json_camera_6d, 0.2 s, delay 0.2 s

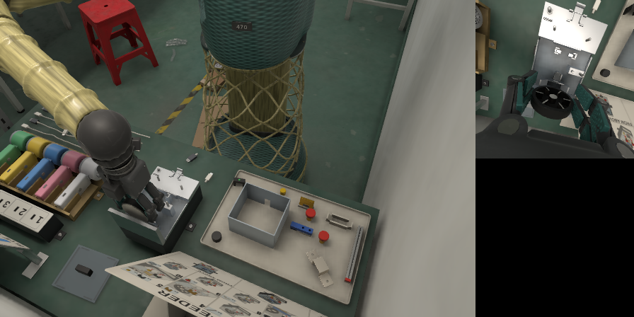R -217 101 775, 4 61 79, 91 31 -28, 71. Base. Camera 815, -4 -61 -79
{"arm": {"position": [-0.217, 0.101, 0.775], "rotation": [0.413, -0.731, 0.544, 0.910, 0.307, -0.278], "gripper": 0.071}, "base": [0.000, 0.000, 0.000]}

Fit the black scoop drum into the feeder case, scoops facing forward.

{"arm": {"position": [-0.214, 0.102, 0.779], "rotation": [0.413, -0.731, 0.544, 0.910, 0.308, -0.278], "gripper": 0.062}, "base": [0.000, 0.000, 0.000]}
